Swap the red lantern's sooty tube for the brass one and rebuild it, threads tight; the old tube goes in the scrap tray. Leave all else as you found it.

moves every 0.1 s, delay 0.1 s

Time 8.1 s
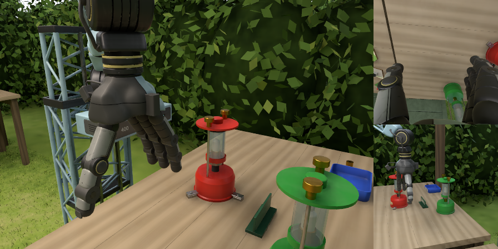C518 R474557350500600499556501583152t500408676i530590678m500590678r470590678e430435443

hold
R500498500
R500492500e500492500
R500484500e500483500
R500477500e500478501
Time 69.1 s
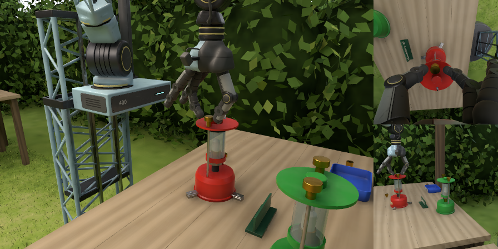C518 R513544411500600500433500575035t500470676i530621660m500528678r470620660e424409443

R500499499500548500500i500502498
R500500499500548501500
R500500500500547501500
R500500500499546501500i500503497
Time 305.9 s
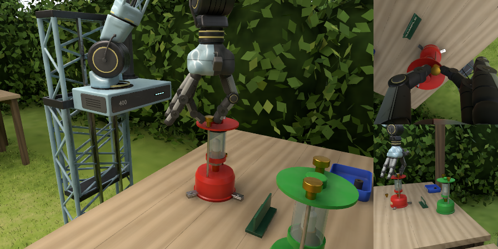C518 R513546410500600500400500506018t500478675i530602674m500519678r470604672e484407498

R500500502500544500500t500499500i500499500m500501500
R501500502500526501500i500499501
Rt500500499
R499501500500501500500t500500499m500500499
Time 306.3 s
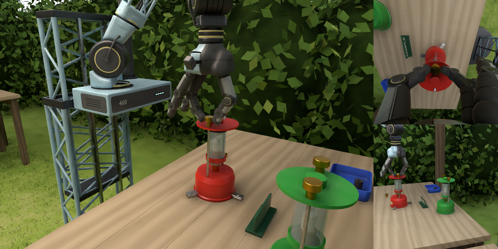C518 R513546411500600500421500561023t500475676i530602674m500521678r470604672e492412504

Rt500497500i500503498m500504500r500504498
R500500500t500493500i500511492m500507500r500510493
Rt500493500i500516489r500513490
Rt500496500i500516488r500510492
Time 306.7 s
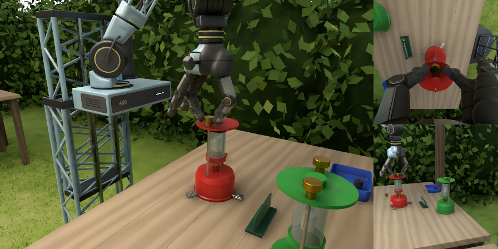C518 R513546411501600500422500562029t500472676i530605672m500525678r470608670e492412504

R500499500500495500500t500499500i500511491m500501500r500509493
R500496500500476500500t500501500i500505495r500506495
R499494500500457500500i500505496r500506495
R499495499500451500500i500503497
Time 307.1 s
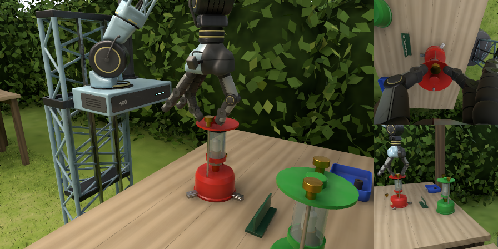C518 R513546411500600500413500549036t500469676i530618663m500528678r470614666e490410503

R500498499500452499500i500504497r500513489
R501500500501453499500i500505496
R500500500501453500500i500505496r500509492
R500500500500454500500i500504496r500502498
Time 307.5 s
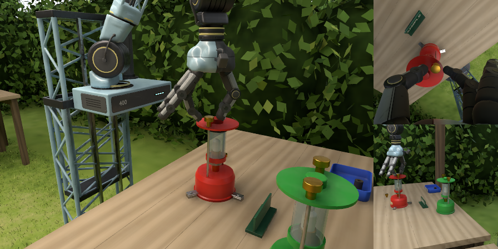C518 R513545411500600500401500486036t500469676i530619662m500528678r470620662e479405496

R500500500500455499500i500502498
R500499500500455499500i500503497
R500499499500455500500
R501500500500455500500
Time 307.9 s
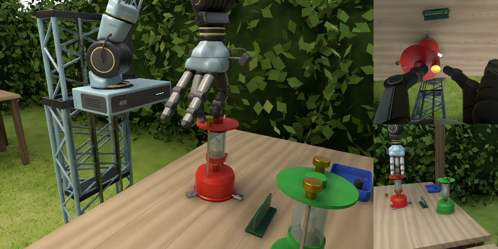C518 R513545411500600500434500425036t500469676i530622660m500528678r470624657e473403491

R500500501500455499500
R499500500500455499500
R500500500500456500500
R501500500500457500500
